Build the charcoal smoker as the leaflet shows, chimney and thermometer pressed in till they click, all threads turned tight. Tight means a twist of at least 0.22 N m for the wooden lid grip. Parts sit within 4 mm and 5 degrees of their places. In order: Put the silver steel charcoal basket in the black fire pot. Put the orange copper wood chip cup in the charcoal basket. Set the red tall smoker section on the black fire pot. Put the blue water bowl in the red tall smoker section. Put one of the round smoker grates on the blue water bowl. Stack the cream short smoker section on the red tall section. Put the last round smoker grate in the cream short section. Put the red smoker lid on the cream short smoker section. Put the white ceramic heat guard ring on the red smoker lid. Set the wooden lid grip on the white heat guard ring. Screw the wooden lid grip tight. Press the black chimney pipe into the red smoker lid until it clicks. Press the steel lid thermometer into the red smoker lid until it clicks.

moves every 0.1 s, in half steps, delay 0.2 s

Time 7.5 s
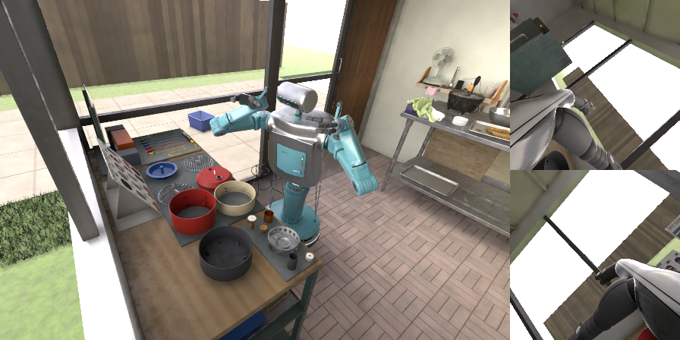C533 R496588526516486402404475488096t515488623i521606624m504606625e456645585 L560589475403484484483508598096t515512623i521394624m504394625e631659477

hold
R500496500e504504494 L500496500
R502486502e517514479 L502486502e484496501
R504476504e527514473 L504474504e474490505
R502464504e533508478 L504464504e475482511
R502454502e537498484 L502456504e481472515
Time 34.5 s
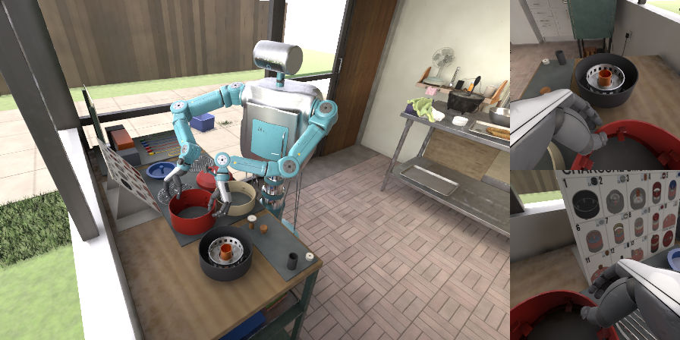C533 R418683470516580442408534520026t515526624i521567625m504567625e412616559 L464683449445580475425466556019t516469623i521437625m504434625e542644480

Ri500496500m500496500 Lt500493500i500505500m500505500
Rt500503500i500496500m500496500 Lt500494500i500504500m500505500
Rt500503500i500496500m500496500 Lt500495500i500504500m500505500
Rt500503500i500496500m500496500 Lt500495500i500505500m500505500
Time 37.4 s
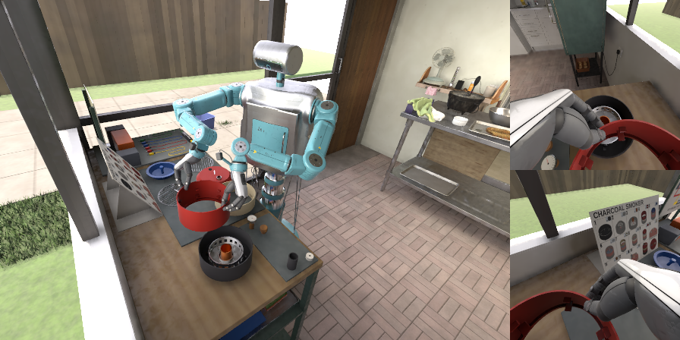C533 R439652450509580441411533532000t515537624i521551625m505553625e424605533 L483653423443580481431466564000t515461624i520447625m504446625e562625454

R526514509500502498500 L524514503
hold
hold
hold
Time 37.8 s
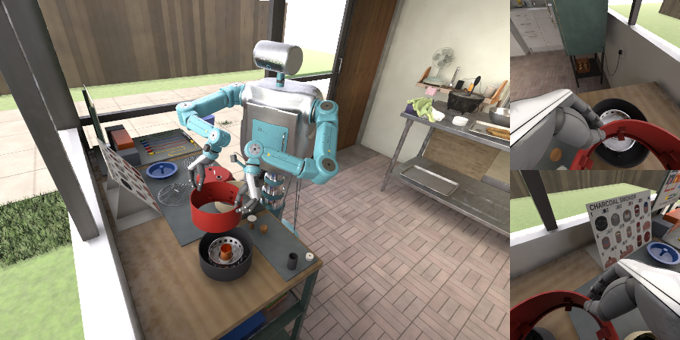C533 R450654451507580440412533534000t515537624i521551625m505553625e428607529 L492655424442580482433467566000t515461624i520447625m504446625e572628452

L502498500t503485495
B498504500
B495516500
B491531500
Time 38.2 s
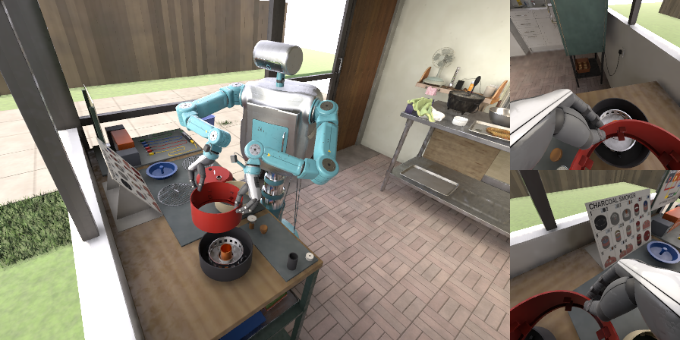C533 R450655451508580440412534534000t515537624i521551625m505553625e428607529 L492655424442580482433467566000t515461624i520447625m504446625e572628452

B488543500
B487548500
B487545499
B490536499
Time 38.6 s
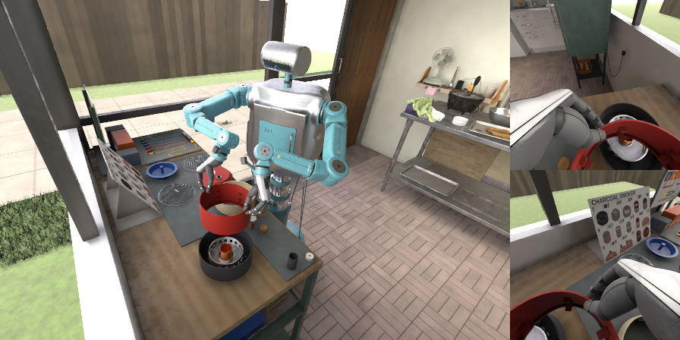C533 R462655448508580440412534534000t515537624i521551625m505553625e439607526 L504655421443580482433467566000t515461624i520447625m504446625e584628449

B494522500
hold
hold
hold
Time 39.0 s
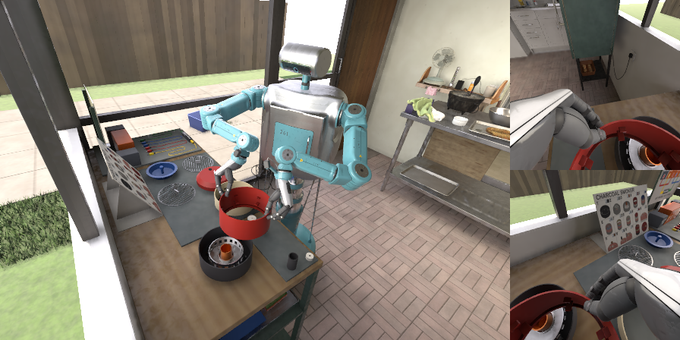C533 R479655444507580440412534534000t515537624i521551625m505553625e456607522 L521655416442580482433466566000t515461624i520447625m504446625e600628445

hold
Rt503514495i500493498
hold
hold
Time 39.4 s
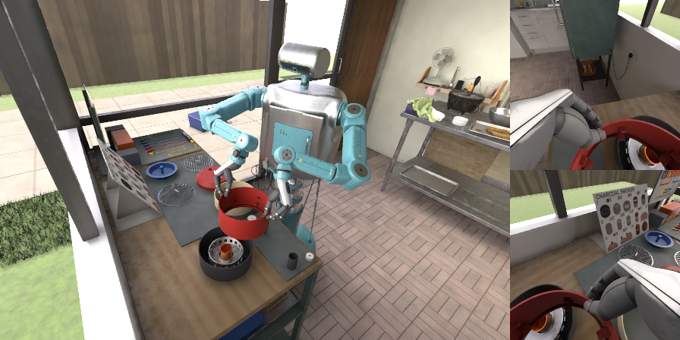C533 R477655444508580440412534534000t515537624i521551625m505553625e455607522 L520655417442580482433467566000t515461624i520447625m504446625e600628445

hold
hold
R500498500500500500500 L502498500500500500500
hold
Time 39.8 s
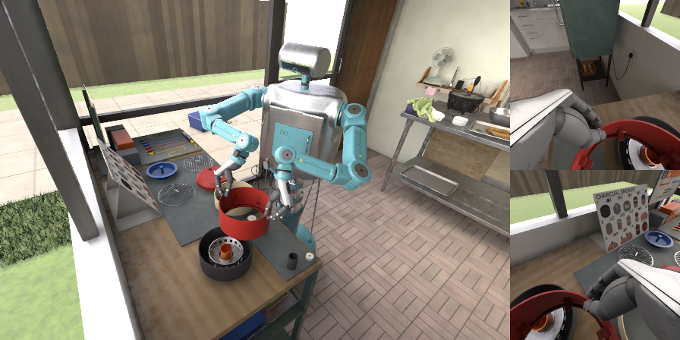C533 R478655444508580440412534534000t516537624i521551625m505553625e455607522 L520655416443580482433467566000t515461624i520447625m504446625e600628445

R500498502
hold
hold
R487500483 L487500483
R472502462 L472502462
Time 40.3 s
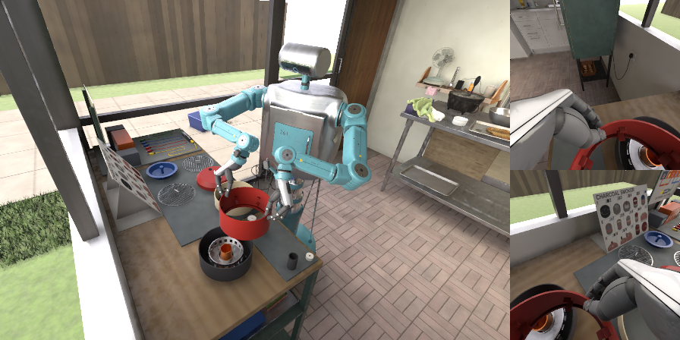C533 R478655444507580440412534534000t516537624i521551625m505553625e456607522 L520655416443580482433467566000t515461624i520447625m504446625e600628445

R459504446 L461504446
R455504440500500500500 L457504438
R455504438 L455504436502502502500
R457504440500500500500e532492472 L457506438
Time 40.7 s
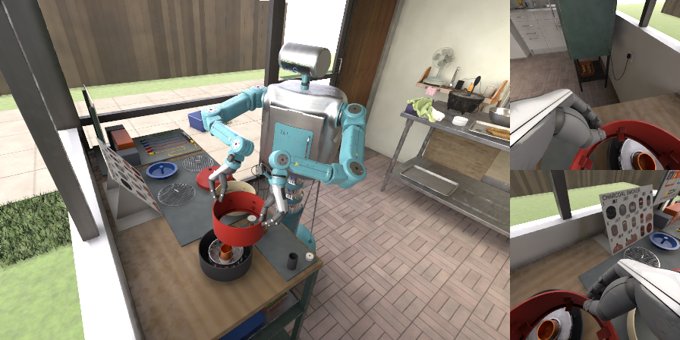C533 R471656436507580441412534535000t516537624i521551625m505553625e458607520 L514656408443580482433467566000t515461624i520447625m504446625e595626445

R461508448e531494474 L463508448
R468508458e529498477 L470508458
R479512475 L481512473
R489514485 L491514485
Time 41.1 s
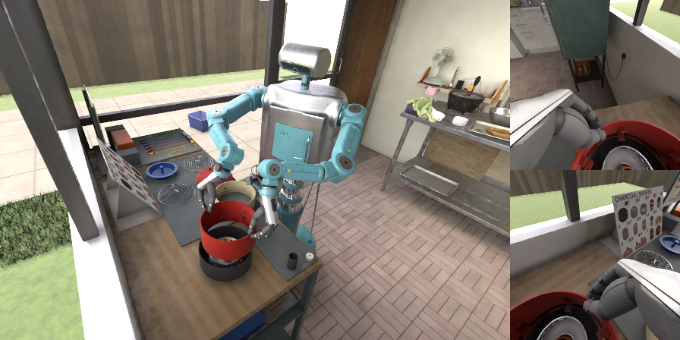C533 R463658424507581442413533535000t516537624i521551625m505553625e465607514 L505658396443580484433466566000t515461624i520447625m504446625e584622447

R494518494 L496518494
R498518500 L500518498
R500518502 L502518500
R500514502 L502514500
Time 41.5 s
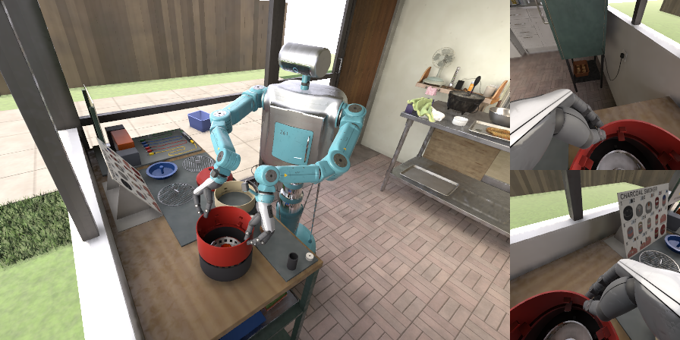C533 R461662421507581441412533535000t516537624i521551625m505552625e468608511 L503662393443580483433466566000t515461624i520447625m504446625e580620449

R500508500 L500508500
hold
hold
R500500500500504498500t502511496i499494497m500497498 L500502502500496500500t501489496i500507497m500504499
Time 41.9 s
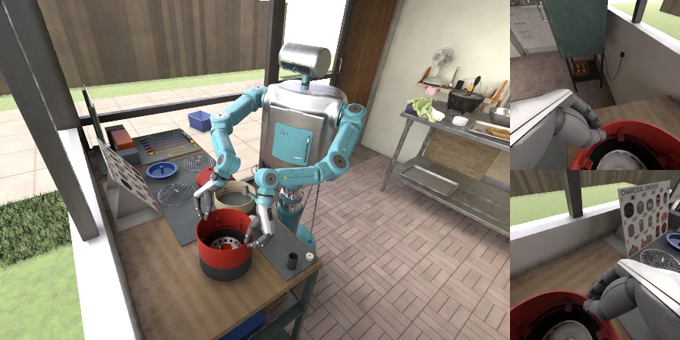C533 R461664421507580441412533535000t516537624i521551625m505552625e469610511 L503664393442580483433466566000t515461624i520447625m504446625e580622449

R502500502500508498500t500504499i500498499m500499499 L500502502500492500500t500496499i500502499m500501500
R502500502500510500500t500499500i500501500m500501500 L502502502502490500500t500501500i500499500m500499500
R502494500500508500500t500499500i500501500m500502500 L502498502502492502500t500501500i500498500m500498500
R500474504500506500500t500498500i500502500m500502500 L502478502500494502500t500501500i500498500m500498500
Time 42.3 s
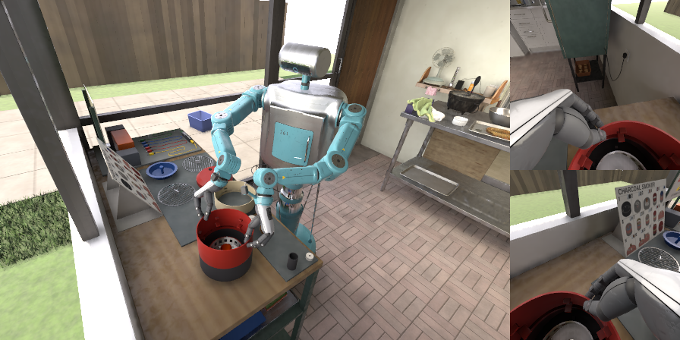C533 R461664421505581441414533539001t516536624i521551625m504553624e470610511 L503664393443580481431467564001t515462624i521447625m504446625e579622450

R493454512t500498500i500503500m500503500 L506458502t500502500i500497500m500497500e509480486
R476452539502502502500t500495500i500507500m500507500 L519446511t500505499i500494500m500494500
R461464566504502504500t500489500i500514500m500513501e429478550 L537448524500502500500t500510499i500489500m500490500
R449478587504502504500t500491500i500513500 L552458535500504500500t500508500i500490501
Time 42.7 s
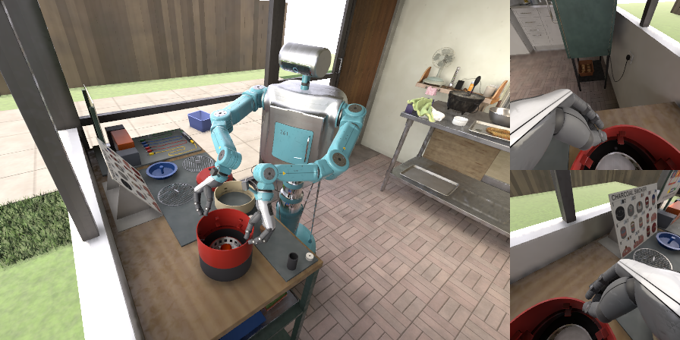C533 R460658423502581441415533542006t516534624i521554625m504556624e469608511 L504659393444580479429466561006t515464625i521444625m504443625e579620449

R445488595506504504500t500496500 L564470539500504500500m500495500
R443496599506504504500 L564484539
R443500599506504504500e438494583 L558494535500502500500t500501500
R443504601506502504500e443490587 L546508530
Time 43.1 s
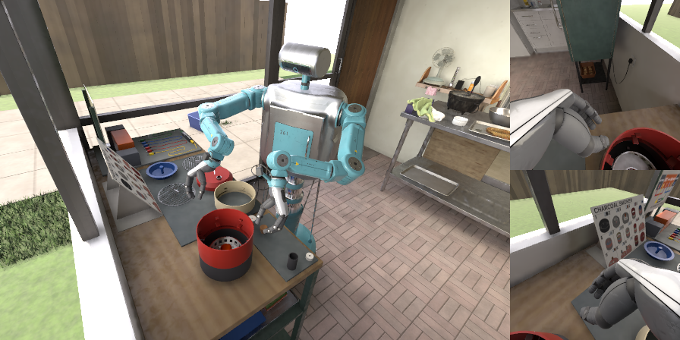C533 R449654441498582443415529545028t516525624i521568625m504568625e453605524 L516651401443579479430466563025t515473624i521433626m504433625e592621444

R443508601506504504500 L535516524502504500500
R443512599508504504500 L519514513
R443512597508504504500
R443512597506504504500
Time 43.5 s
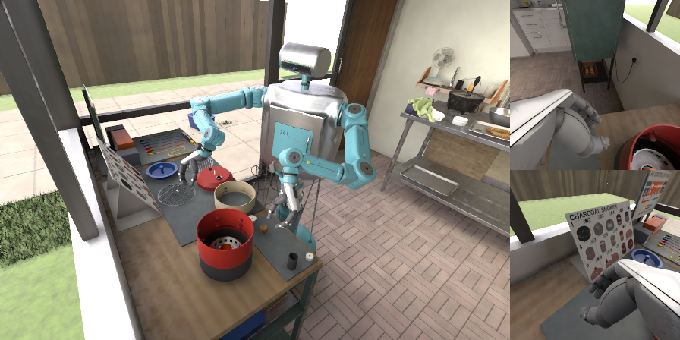C533 R437655463493584446416524548028t516525624i521568625m504568625e441604542 L525652406442579480431466564025t515473624i521433626m504433625e603625443

R443514599506504504500e479496591
R443518599506504504500e485492593
R443518597506504504500e491492592
R443522597506504506500e497494590
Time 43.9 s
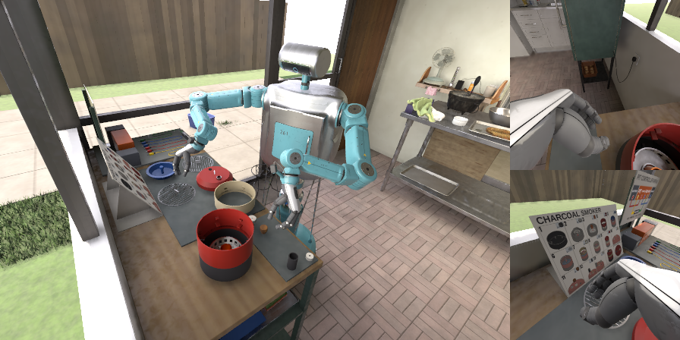C533 R424657484489586450416519551028t516526624i521568625m504568625e435604562 L525653407442579481432466564025t515473624i521433626m504433625e604626443

R443524597506502506500
R445524595506504504500
R445526595506504504500
R445528595506504506500
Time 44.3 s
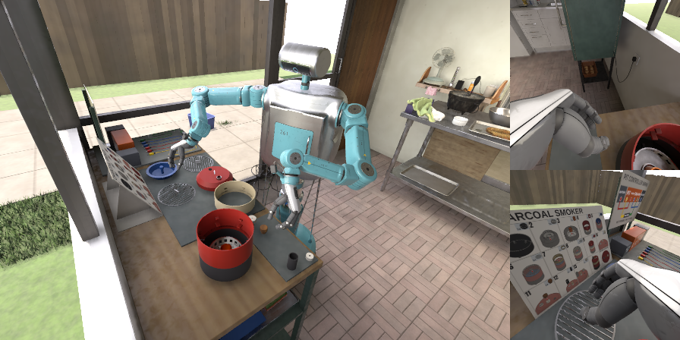C533 R412662504485587453417514553028t516526624i521568625m504568625e435603581 L525653407442579481431466564025t515473624i521433626m504433625e604626443

R445532595506504506500
R445532595504504504500
R445534595504504504500
R447538593506504506500
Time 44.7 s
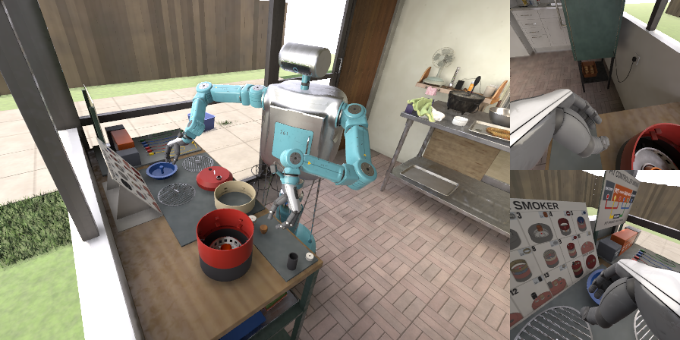C533 R401668524480588457418509556028t516526624i521568625m504568625e438601597 L525652407442579481431466564025t515473624i521433626m504433625e604626443

R447542591506504506500
R449542585506504504500
R456544580504504504500
R467542560504502504500
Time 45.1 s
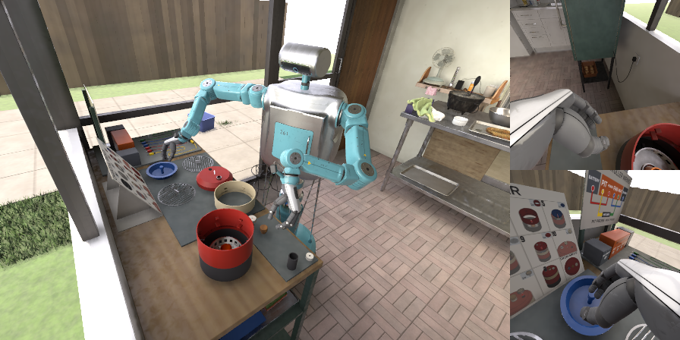C533 R389677544476589461419504559028t516526624i521568625m504568625e442599608 L525653407442579481431466564025t515473624i521433626m504433625e604626443

R476536541
R487520519502502502500
hold
hold
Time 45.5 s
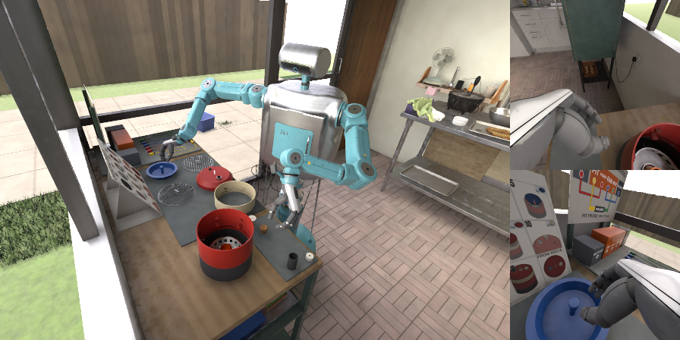C533 R382685556474589463420501560028t516526624i521568625m504568625e443599610 L525653407442579481431466564025t515473624i521433626m504433625e604626443

R502500500
hold
R496506494t499494500i500506500m500506500
R489518479t499493500i500507500m500507500
R483528473t500494500
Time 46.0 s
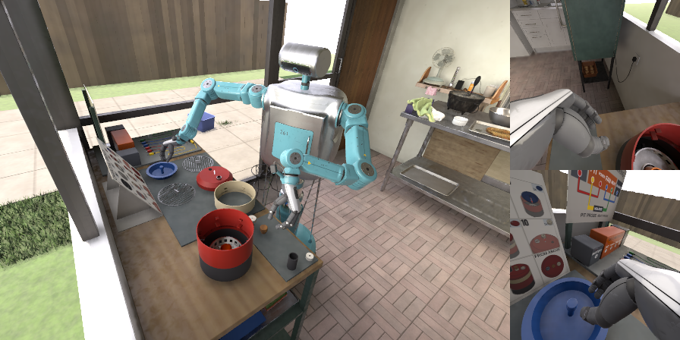C533 R382685556473589464420500560028t516526624i521568625m504568625e443599609 L525653407442579481431466564025t515473624i521433626m504433625e604626443

R485532475
R489530481
R491530485500498502500
R492522492
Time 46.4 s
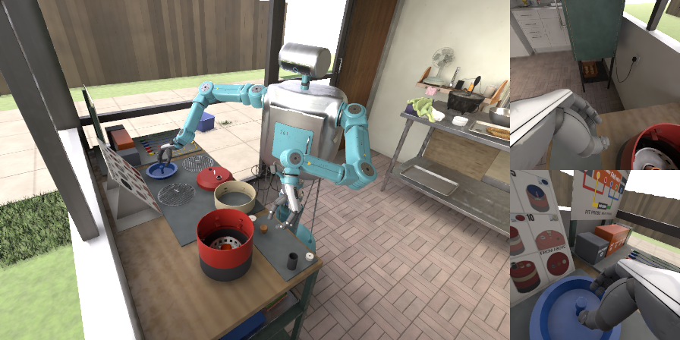C533 R380689552473589464420500560041t515519624i521575625m504575625e440603604 L525653407442579481431466564025t515473624i521433626m504433625e604626443

R496510496
hold
R500500500
hold
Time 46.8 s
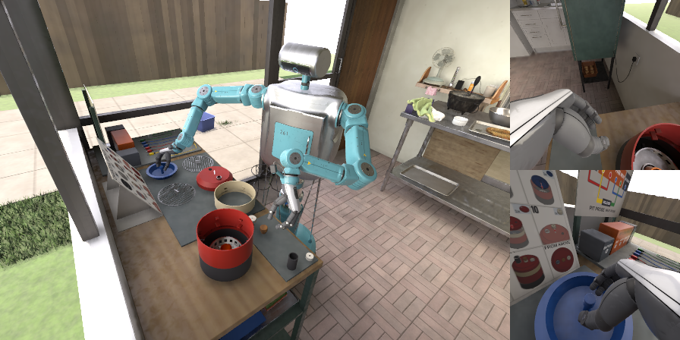C533 R378695550473589464420500560042t515519624i521575625m504575625e439606600 L525653407442579481431466564025t515473624i521433626m504433625e604626443

Rt500503500i500498500m500497500
Rt500509500i500492500m500491500
Rt500512500i500489500m500488500
Rt500511500i500489500m500488500
Rt500509500i500490500m500494500
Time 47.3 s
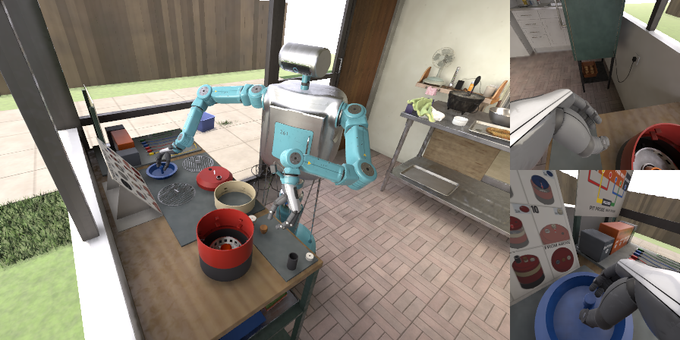C533 R378695550473589464420500560031t515524624i521570625m504569626e439606600 L525653407442579481431466564025t515473624i521433626m504433625e604626443

Rt500497500i500495500m500495500
Rt500505498i499496498m500497498
Rt502521492i499488495m500493496
Rt504535485i499480491m500490495
Rt505537482i499478490m500489495
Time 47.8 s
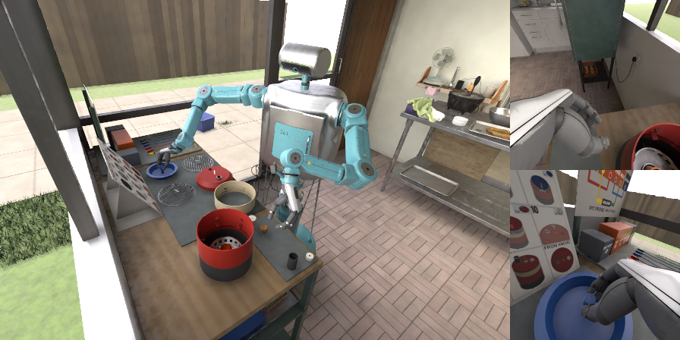C533 R378695550473589464420500560016t515530624i521561625m504559625e439606600 L525653407442579481431466564025t515473624i521433626m504433625e604626443

R500496498t505536483i498477490
R504478494500498500500i496476489m501490496
R511458485500496500500i493475488
R526450465498490500500t506528487i492476490m501496499
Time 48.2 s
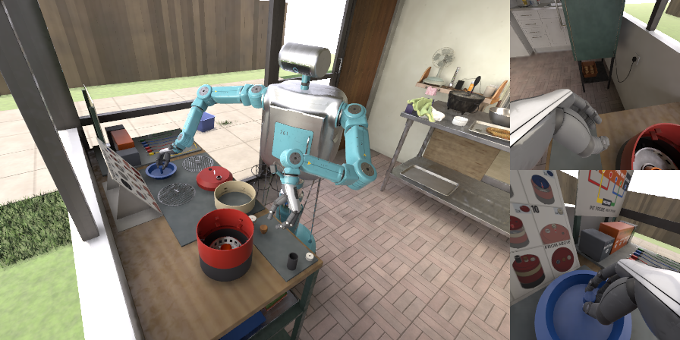C533 R378694549473589464420500559007t515535623i529561625m504554622e439606600 L525653407442579481431466564025t515473624i521433626m504433625e604626443

R541448444498484500500t506524489i497476490m501498499
R554450429500480500500t505522490i496477491m500501501
R558452421500478500500t508516494i491480492m500503502
R560456417500478500500t509513496i494481493m500503502
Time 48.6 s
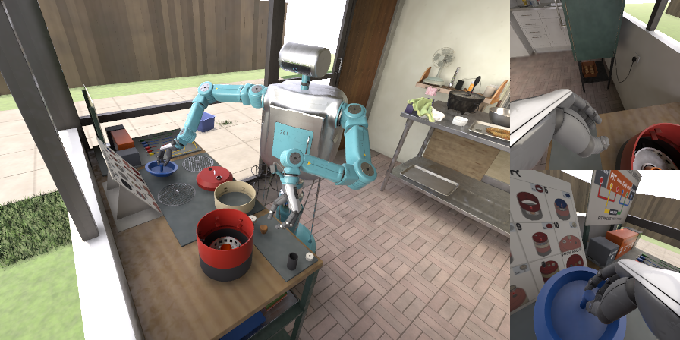C533 R383685542476589461416500554004t512538622i529563626m505552622e440603603 L525652407442579481431466564025t515473624i521433626m504433625e604626443

R560456415500478500500t507512496i498481493m500506503e489496475
R560458415500478500500t504512496i500482494m500506503
R560458415500478500500t502513495i500481493m500503501
R562460415500478500500t502515494i500480492m500499499
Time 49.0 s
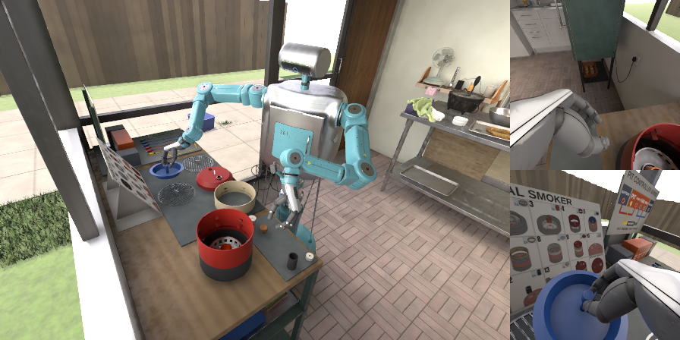C533 R396676525482589458408500540009t517536623i520565626m504554623e439602600 L525652407442579481431466564025t515473624i521433626m504433625e604626443

R560458415498478500500t502516494i499480493m500495497
R560460415498478500500t503522491i499478492m500494497
R562460415500478500500t504527488i499475490m500494497e489496443
R562460415500478500500t505527488i499475489m500497499
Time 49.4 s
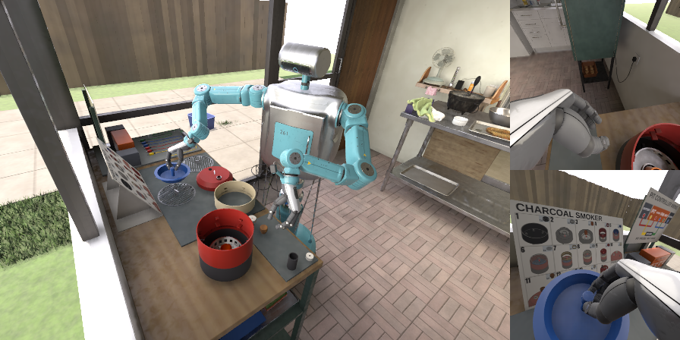C533 R409667507488589456403500525010t516534623i521564625m504555623e436603591 L525653407442579481431466564025t515473624i521433626m504433625e604626443

R560458415500478500500t505527488i497474489m500496499
R560462415500478498500t509523491i496476490m500498500
R563464413500478500500t503513495i502490497m500499500
R562466415500478500500t502511496i501491497m500501500e502488428
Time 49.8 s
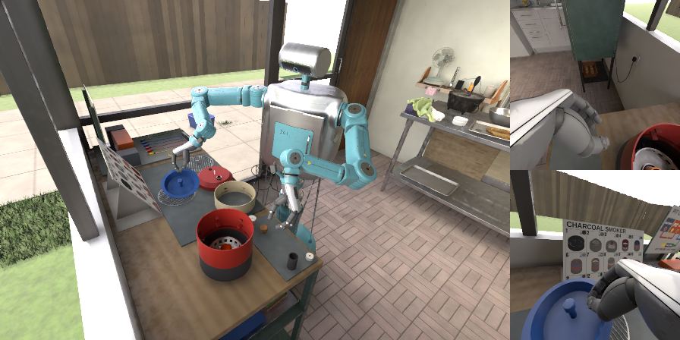C533 R424658487496589455400500507000t515545620i518553622m504550622e434602578 L525652407442579481431466564025t515473624i521433626m504433625e604626443

R562466415500478500500t499490504i500505502m500508503
R561464413500478500500i500505502
R552470427500480500500
R528484461
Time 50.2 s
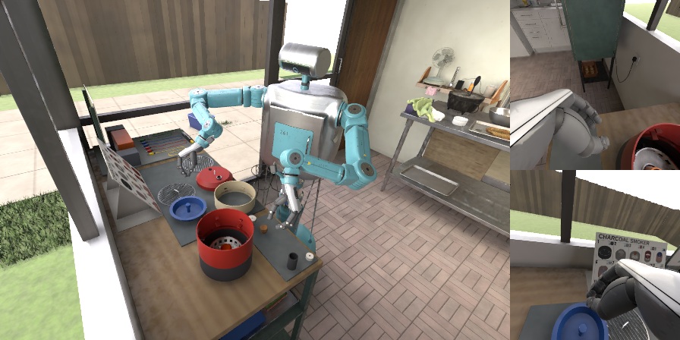C533 R438650468504589455400500491000t515542622i521555624m504555624e435601563 L525653407442579481431466564025t515473624i521433626m504433625e604626443

hold
hold
R489514517500502500500t500496500i500504500m500504500
R480532533500504500500t500490500i500509500m500510500
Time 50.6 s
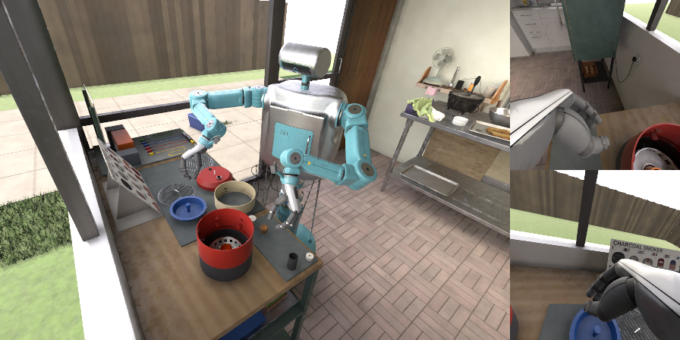C533 R443647461507589456401500484007t515536624i521558625m504558625e437600554 L525653407442579481431466564025t515473624i521433626m504433625e604626443

R472558545500506500500t500486500i500514500m500514500
R469578548500506500500t501487500i500513500m500513500
R469590548500506500500
R472594547500506500500e498526536
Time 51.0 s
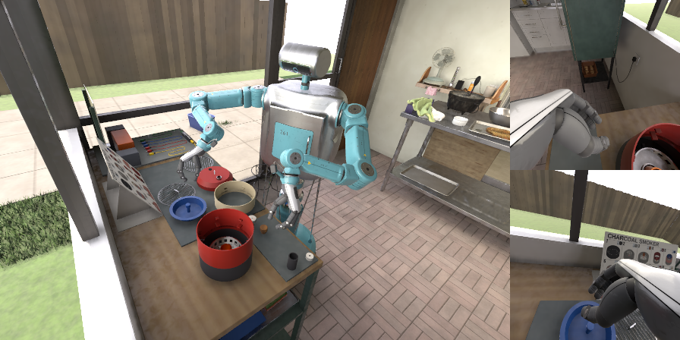C533 R438656468505589455401500488030t515525624i521570625m504570625e436603559 L525652407442579481431466564025t515473624i521433626m504433625e604626443

R474592543500506500500
R478586537500506500500
R485572525500506500500
R491554516
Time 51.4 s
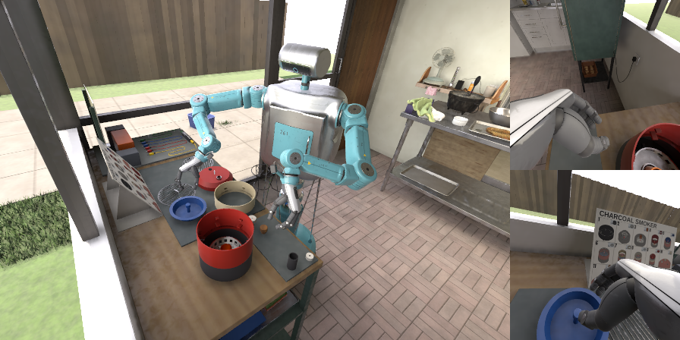C533 R433675477504589455400500492041t515519624i521575625m504575625e435609567 L525653407442579481431466564025t515473624i521433626m504433625e604626443

R496530508
hold
R500500500
hold
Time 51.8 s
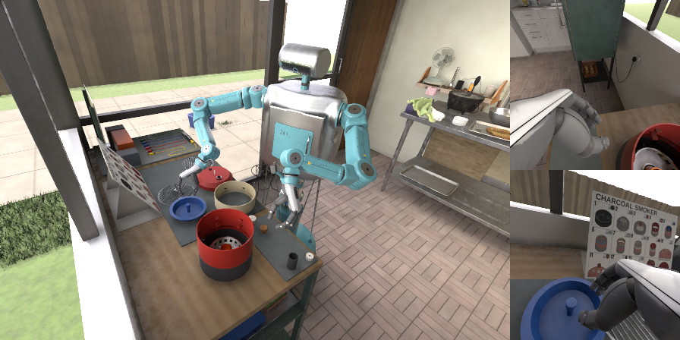C533 R431685480503589455400500494041t515519624i521575625m504575625e436614568 L525653407442579481431466564025t515473624i521433626m504433625e604626443

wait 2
R501512484498502500500
R504524468
R506530464
R503530472e510512466
R501530480
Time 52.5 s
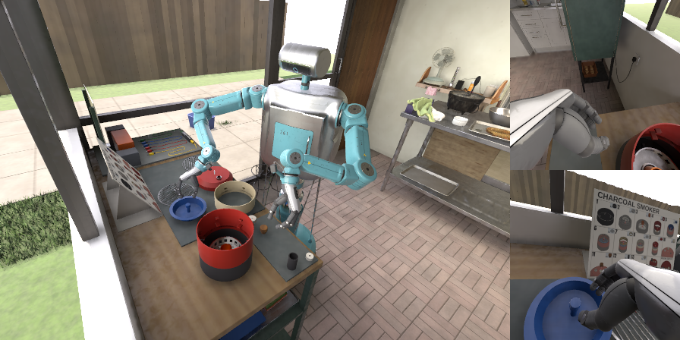C533 R431687477502589454400500494041t515519624i521575625m504575625e437616565 L525652407442579481431466564025t515473624i521433626m504433625e604626443

R501528484
R500518492
hold
R500500500
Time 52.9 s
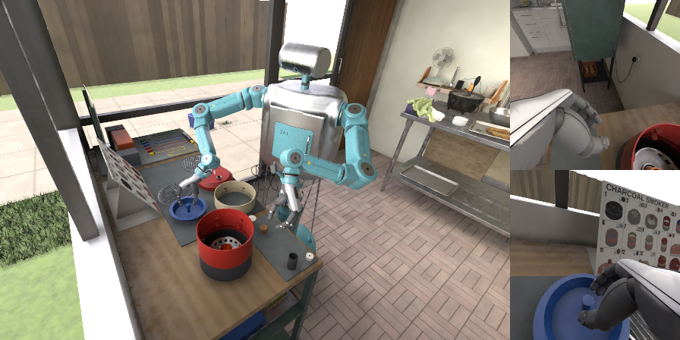C533 R432694472502589454400500495041t515519624i521575625m504575625e439619559 L525652407442579481431466564025t515473624i521433626m504433625e604626443

hold
R500500500500500498500
hold
R500500500500500500500
R500500500t500506500i500495500m500495500
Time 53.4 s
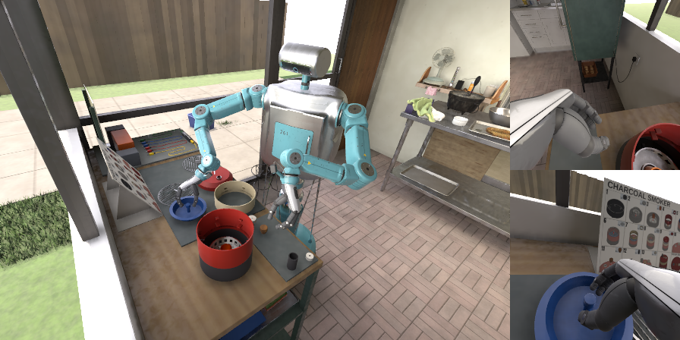C533 R432695472503589454400500495041t515519624i521575625m504575625e439620558 L525653407442579481431466564025t515473624i521433626m504433625e604626443

Rt500511500i500489500m500490500
Rt500511500i500488500m500489500
Rt500510500i500488500m500489500
Rt500501500i500498500m500499500
